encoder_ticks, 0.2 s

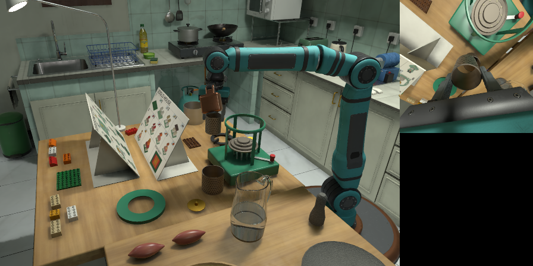R joints 42 1 88 0 90 -71, 518 -407 296, 1 0 -100, -49 87 0, 61. Base. Camera 1370 300 811, -65 -60 -47, -68 74 1
2524,2065,3051,2052,3071,1235,61,0,0,2048

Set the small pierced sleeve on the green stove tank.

2564,1993,3089,2049,3109,1373,55,0,0,2048
